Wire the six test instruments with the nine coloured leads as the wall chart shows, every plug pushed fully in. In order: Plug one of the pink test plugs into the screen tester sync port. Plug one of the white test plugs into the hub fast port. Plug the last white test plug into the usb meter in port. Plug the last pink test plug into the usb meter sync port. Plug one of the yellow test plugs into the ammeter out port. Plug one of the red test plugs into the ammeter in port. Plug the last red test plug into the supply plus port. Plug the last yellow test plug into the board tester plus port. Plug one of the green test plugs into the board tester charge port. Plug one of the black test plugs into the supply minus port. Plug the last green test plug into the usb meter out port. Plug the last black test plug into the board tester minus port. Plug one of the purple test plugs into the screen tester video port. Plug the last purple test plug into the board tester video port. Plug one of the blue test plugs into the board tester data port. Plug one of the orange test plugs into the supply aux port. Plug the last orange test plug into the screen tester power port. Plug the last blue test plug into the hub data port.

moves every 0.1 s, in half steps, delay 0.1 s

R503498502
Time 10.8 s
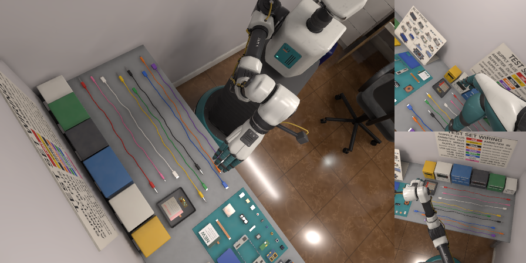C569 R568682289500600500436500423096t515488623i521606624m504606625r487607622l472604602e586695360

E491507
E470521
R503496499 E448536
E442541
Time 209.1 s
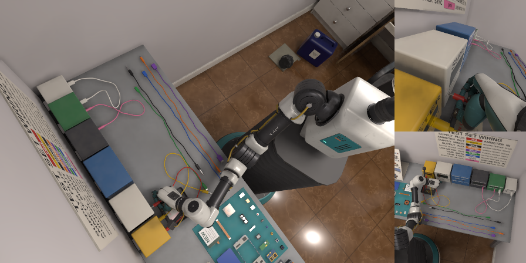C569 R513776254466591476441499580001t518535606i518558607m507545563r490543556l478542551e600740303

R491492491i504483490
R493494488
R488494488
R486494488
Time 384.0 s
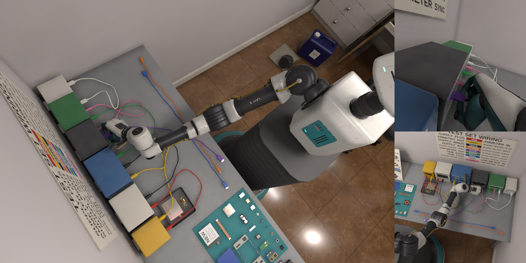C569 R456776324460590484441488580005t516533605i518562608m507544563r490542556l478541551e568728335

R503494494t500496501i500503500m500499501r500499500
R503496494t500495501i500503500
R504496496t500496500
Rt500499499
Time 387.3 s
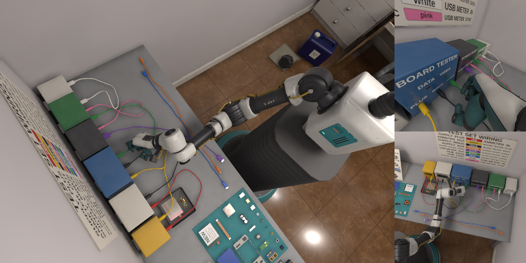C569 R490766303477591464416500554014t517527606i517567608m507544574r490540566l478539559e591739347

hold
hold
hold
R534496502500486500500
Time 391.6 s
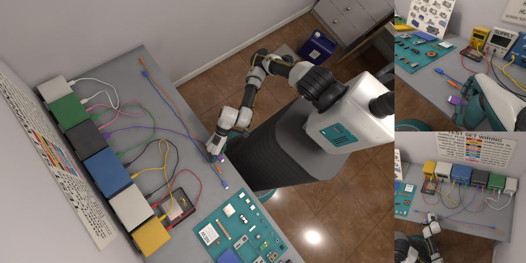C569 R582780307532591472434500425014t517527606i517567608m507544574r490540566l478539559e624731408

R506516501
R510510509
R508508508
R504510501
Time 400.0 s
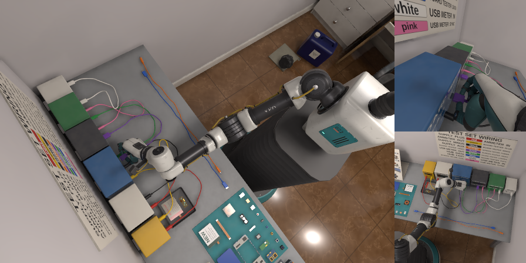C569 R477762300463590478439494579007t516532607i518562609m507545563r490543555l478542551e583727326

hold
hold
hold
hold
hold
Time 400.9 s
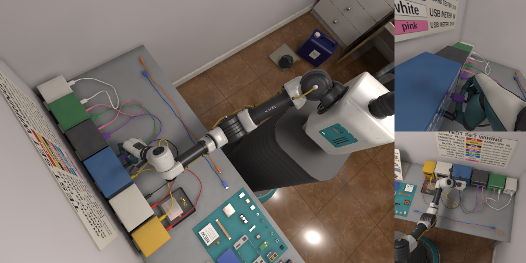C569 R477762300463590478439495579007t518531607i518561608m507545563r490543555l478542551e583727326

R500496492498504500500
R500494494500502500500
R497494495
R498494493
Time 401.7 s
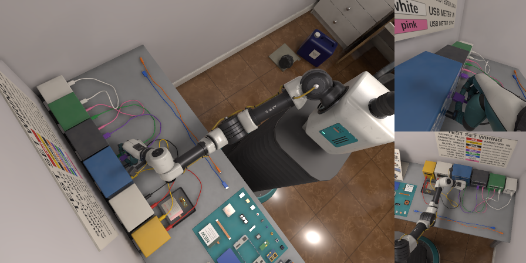C569 R477763299464591479441495580007t518531607i518562608m507545563r490543555l478542551e583726324

R497492487
R497494487
R492494490
R494494490
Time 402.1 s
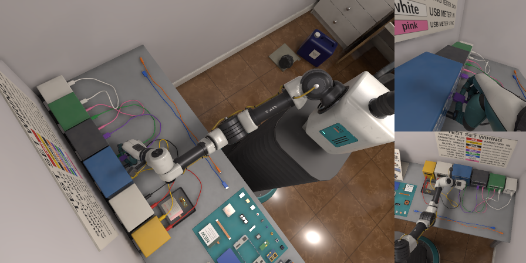C569 R477763298464591479441495580007t518531607i518562608m507545563r490543555l478542551e582725323

R495492488
R497492487
hold
hold
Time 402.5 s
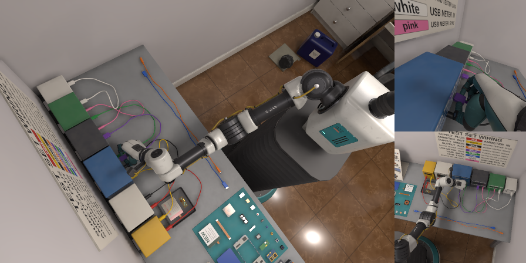C569 R477763298464591479441495581007t518531607i518562608m507545563r490543555l478542551e582725323

R494492490
hold
R495492488
R495492486
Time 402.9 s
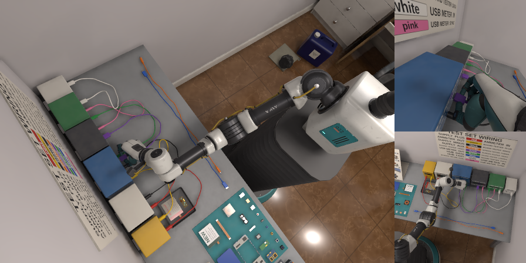C569 R476763298464591479441495581007t517531607i518562608m507545563r490543555l478542551e582725323

R493492488
R494494492
R496494491
R499494487
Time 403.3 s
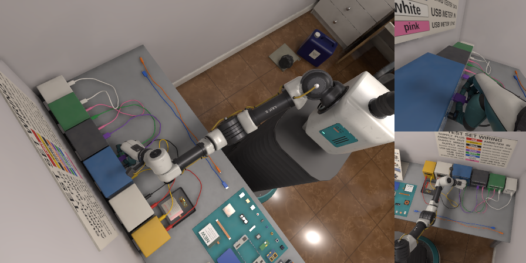C569 R476762298464591478441495580007t517531606i518562608m507545563r490543555l478542551e581724322

R499494487
R497494489
hold
hold
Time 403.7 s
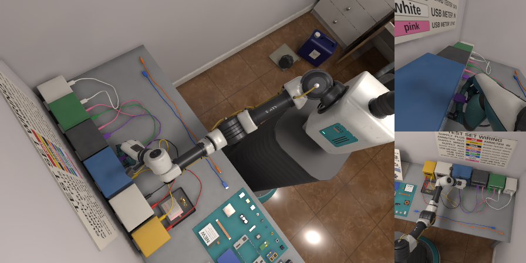C569 R475762298464591479441495580007t516531606i518562608m507545563r490543555l478542551e581724322

hold
R501494494t503509496i502490495
R502494499t501500500i500499500
Rt500498500i500502500
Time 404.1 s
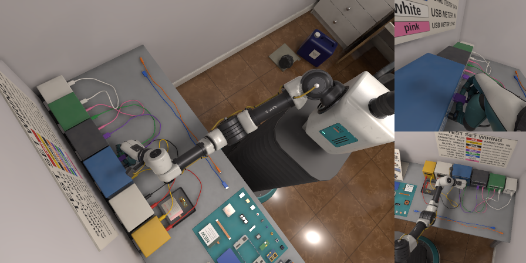C569 R475762298463590478441495580007t516531606i518562608m507545563r490543555l478542551e581724322

R504496499t500495501i500504500
Rt500494500i500506499m500499503r500499502l500499501
Rt500497500i499505499m500499507r500498506l501498505
Ri499502499m500498507r500499504l500499503
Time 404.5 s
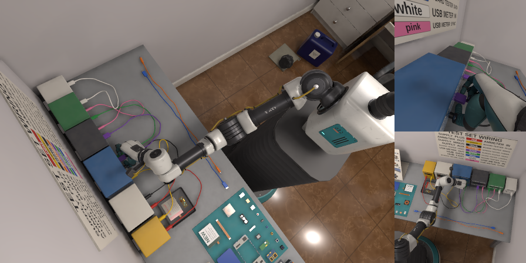C569 R476762297463590478440495580014t516526607i518567608m507544565r490543557l478541552e582724323

Rt501500500m500500506r500497504l501499505
Ri500499500m500500505r500499505l500500503
Ri500499500
Rr500501503l500500502
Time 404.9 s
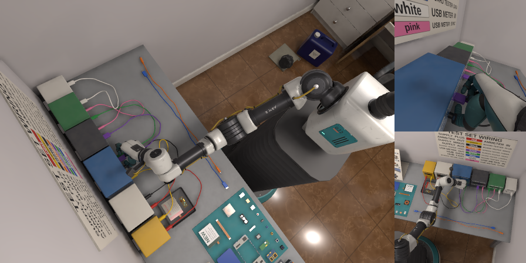C569 R476762298464591478440495580015t517526607i517568608m507543573r490540563l478540557e582725323

R515484508498500500500r500500502
R534464521497500497500
R551454525495492497500l501499501
R557458519495478497500
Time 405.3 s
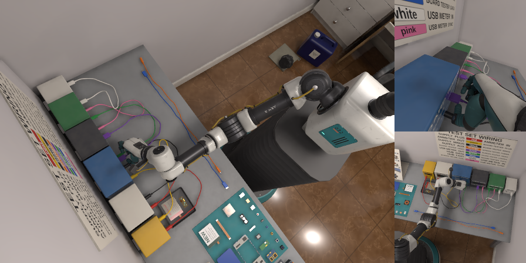C569 R479759300464591477440497580015t517526607i517568608m507543574r490540566l478540559e583728326

R555472503497466495500t500502499i500498499
R543480492499460498500t500505499i501496499m500500499r500500498l500500499
R528486486500466498500t500502500i500499500m499500500r500500499l501500500
R515492491500480500500t500504499i500497499m500500498r500500498l500500499
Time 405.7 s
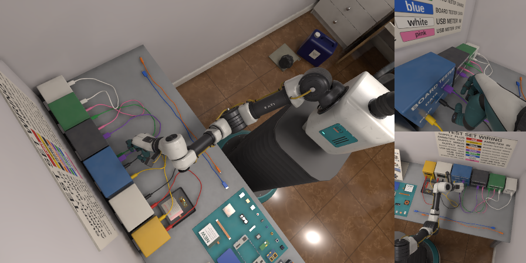C569 R489754300472591468424500565010t517529606i518565607m507543573r490540565l479539559e588736337

R505494497t500498501i500501501m500500501r500500501l500500501
hold
Rt500497501
Rt500499500 B500501499
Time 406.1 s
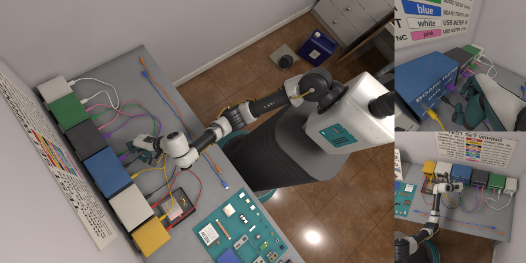C569 R490753299474591466420500560011t517528607i518566608m506543574r490540566l479539559e588737340

B503508493
B510522482
B516535470
B520544462
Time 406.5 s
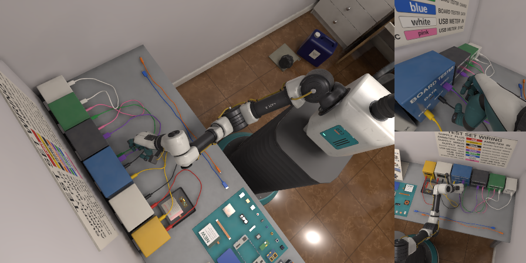C569 R491754302473590467423501563012t517527607i518566608m506543574r490540566l479539560e591737338

B522548459
B520545462
B516536470
B511524480
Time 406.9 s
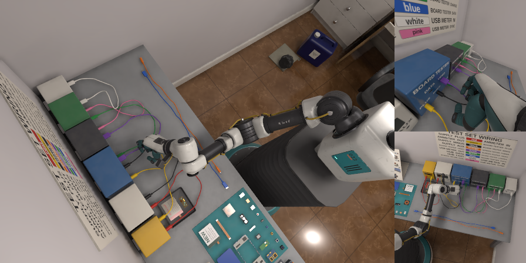C569 R499753300469591471431500572012t517527607i518566608m506543574r490540566l479539560e601737327

hold
hold
hold
hold
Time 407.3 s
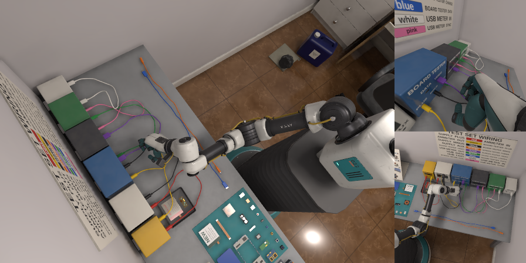C569 R499754302469591471432500574012t517527607i518566608m506543574r490540566l479539560e603736325

hold
hold
hold
hold
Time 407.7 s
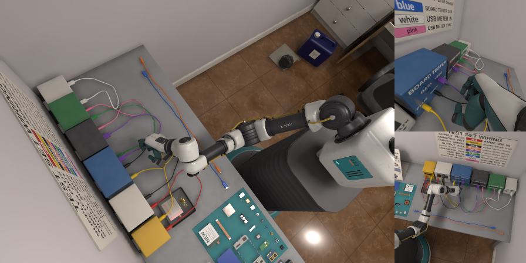C569 R499753301469591471432500573012t517527607i518566608m506543574r490540566l479539560e603737324

hold
hold
hold
R533496490500484500500
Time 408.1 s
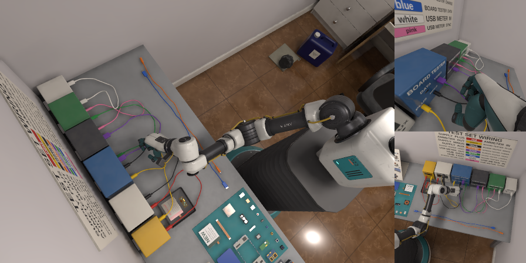C569 R499753302469591471432500574012t517527607i518566608m506543574r490540566l479539560e603736324

R561498484500470500500
R580498482500460500500
R580496482500460500500
R580498480500458500500
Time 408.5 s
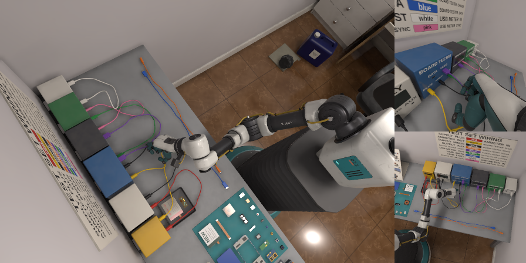C569 R511754299475591466419500559012t517527607i518566608m506543574r490540566l479539560e610741331

R580500478500458500500
R580500480500458500500
R580498480500458500500
R580498480498458500500
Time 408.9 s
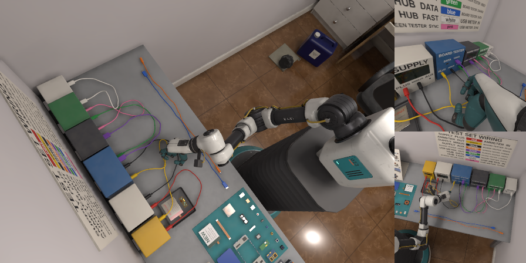C569 R526754295485591461406499534012t517527607i518566608m506543574r490540566l479539560e618744343

R578498477498458498500
R578498479500460498500
R578498477500460500500
R578500477500460500500
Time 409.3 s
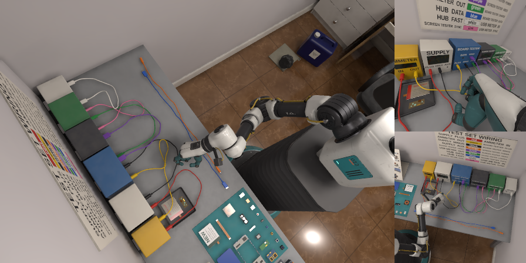C569 R542755291497591458400500507012t517527607i518566608m506543574r490540566l479539560e625743355

R578500477500458500500
R576500477500458498500
R578500477498458498500
R578502477498460498500
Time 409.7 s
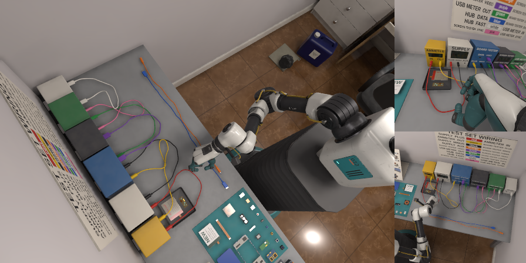C569 R558755287509591459402500479012t517527607i518566608m506543574r490540566l479539560e630741365

R578508477500460500500
R576524475500460500500
R574546477500460500500
R566568479500466500500
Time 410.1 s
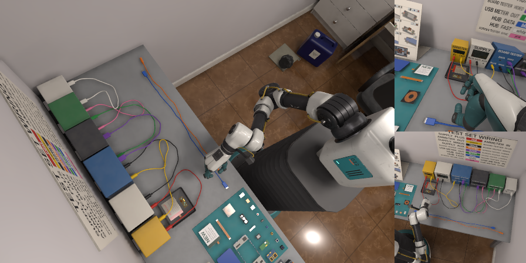C569 R573759283519591463412500453012t517527607i518566608m506543574r490540566l479539560e635739370

R553582482500472500500
R541576487500478498500
R529558490500484498500
R516530495
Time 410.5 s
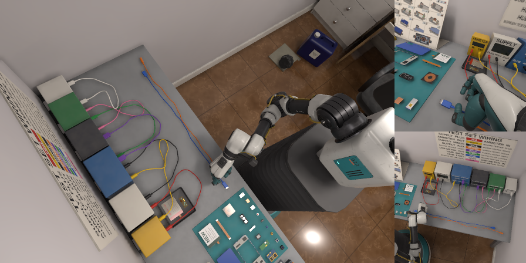C569 R584774280526591467422500438012t517527607i518566608m506543574r490540566l479539560e648746364

hold
R502500498
hold
hold
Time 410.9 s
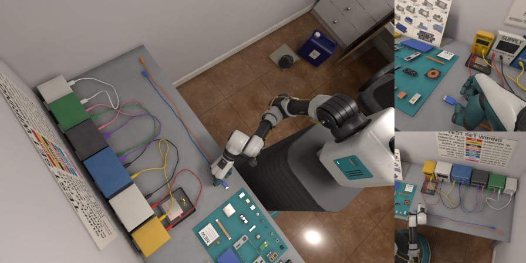C569 R585777280527591468423500436012t517527607i518566608m506543574r490540566l479539560e651747362

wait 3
R498498498
R496500496
hold
R500498498
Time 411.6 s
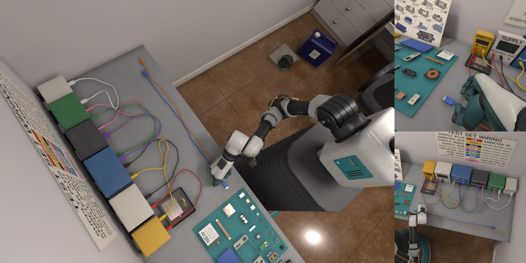C569 R584777279527591468423500436012t517527607i518566608m506543574r490540566l479539560e651747362

hold
hold
R515512485t500499500i500501500
R528524472500500502500
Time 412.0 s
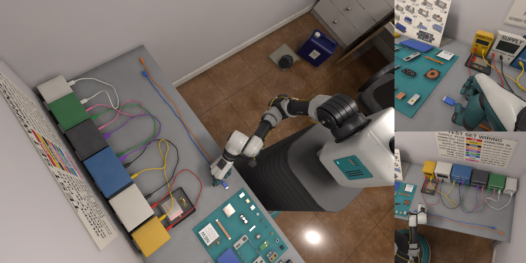C569 R585777279527591468423500436012t517527607i518566608m506543574r490540566l479539560e650747362

R524530474
R511526487
R502524498
R500522500
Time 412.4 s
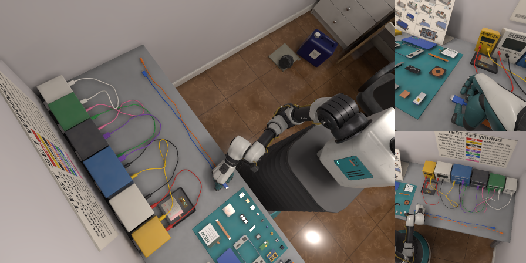C569 R588783275526591468423500436013t517527607i518567608m506543574r490540566l479539560e659751352

R500512500
hold
Rt499505500i500495500
hold
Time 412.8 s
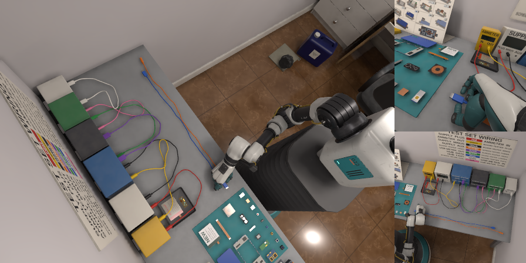C569 R588784276526591467423499436013t518527606i518567607m506543574r490540566l479539560e659751352

hold
Ri500496501
Rt499502501i500496501
Rt499502501i500495501
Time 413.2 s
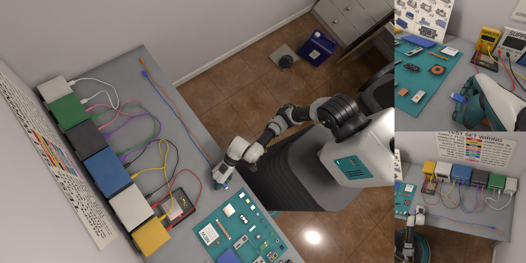C569 R588784276526591467423499436006t518531606i518561608m506543574r490540566l479539560e659751352

Rt500498501i500499500
Rt500505497i501494496m500500499r500500499l500500499
Rt501512494i503488493m500500497r500500497l500500497
Rt501517491i503484490l501500497
Rm500500497r500500497
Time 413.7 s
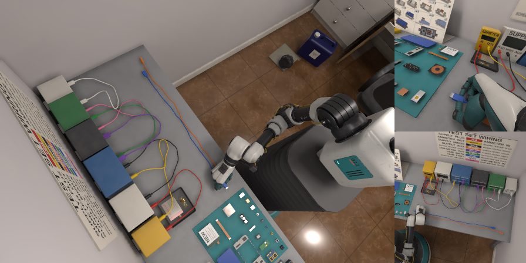C569 R588784276526591467423499436004t519533605i520560607m506543572r490540564l478539558e659751352

Rt501517492i501483490m500500497r500500497l501501498
Rm500500497l501500498
Rt501517491m500500497r500500497l500500498
Rm500500497r500500497l500500498
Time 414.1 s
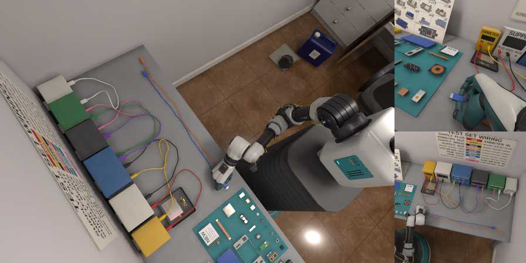C569 R588784276526591467423499436003t518533606i520560608m506543568r490540561l479540555e659751352

R500498498
R494470498500504498500m500500497r500501498l500501498
R482436499500512498500
R464416501500522500500t502513493i501486491m500501497r500501498l500501498
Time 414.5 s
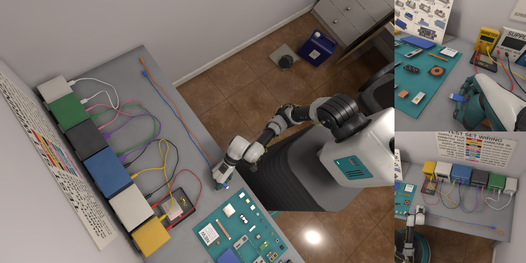C569 R587781276526591467422500438003t518533606i520560608m506544565r490540558l479540553e658751353

R448420504500532500500t501508496i500490494
R437440506500538500500t501507497i498491495r499501499l500501499
R433458507500540500500m500501499
R433470507500540500500t501508496r499502499
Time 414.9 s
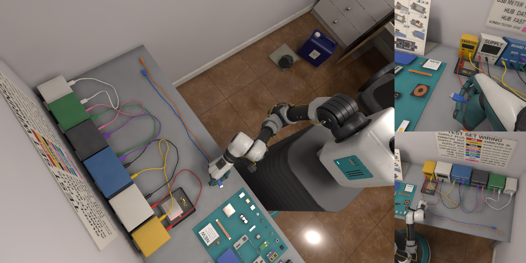C569 R576767277518590462410500457004t518533606i518560608m507545563r490541556l478541551e651751353

R431472507500542500500i502492495
R431474509500542500500t501509495i502490494
R431474511502542502500t501511494i502488493
R429478515502542502500t501513493i503486492m500500501
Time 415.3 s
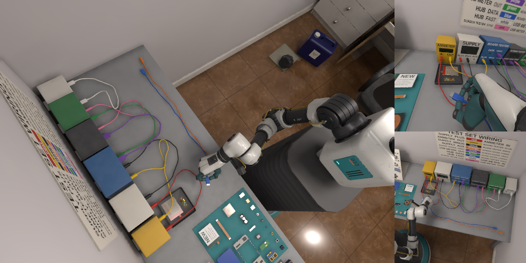C569 R562762279507590458401500484004t519533606i518560608m506545562r490543556l478542551e644752347

R427480517502542502500t501515492i503485491
R426484521500540500500t502517491i504483490
R424484525500542500500t501518490i503483489
R424488529502542500500t501516491i502484490
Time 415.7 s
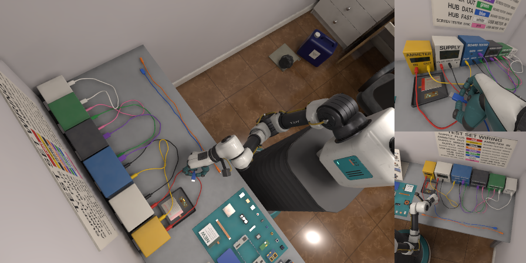C569 R546759283495590457401500512004t519533606i518559608m506545563r490543556l478542551e636751341

R422490531502542502500t501517490
R419492532502540502500i503483489
R419494534500540500500t502517490i501483488
R419494536500542500500
